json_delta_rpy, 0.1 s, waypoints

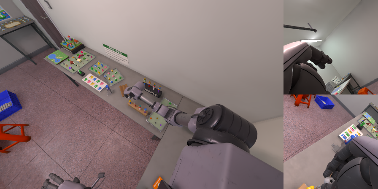R 536 -346 186, 0 0 -100, 97 26 0, 11, tips 15 34 124, 21 58 125, 5 61 125, -12 43 56, -28 40 51. L 443 257 384, 75 26 -61, -59 -17 -79, 96, tips 15 12 123, 26 -105 124, 5 -106 125, -16 -106 122, -40 -102 103. Base. Camera 197 -56 983, 28 -42 -87, -83 -55 0

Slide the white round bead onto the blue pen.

{"right": {"position": {"x": -2.6, "y": 1.6, "z": -6.5}, "rotation": {"roll": 0.0, "pitch": 0.0, "yaw": -0.1}, "grip": 0.00, "thumb": {"thumb_x": 0.6, "thumb_y": 10.8, "thumb_z": -3.1}, "index": {"index_x": 0.0, "index_y": -6.2, "index_z": -2.0}, "middle": {"middle_x": 0.0, "middle_y": -5.0, "middle_z": -2.0}, "ring": {"ring_x": 0.2, "ring_y": 0.1, "ring_z": 0.0}, "little": {"little_x": 0.4, "little_y": -0.8, "little_z": 0.6}}, "left": {"position": {"x": 0.1, "y": 0.0, "z": 0.2}, "rotation": {"roll": -0.2, "pitch": 0.4, "yaw": 0.0}}, "base": {"forward": -0.2, "left": -0.2, "turn_left": 0.0}}
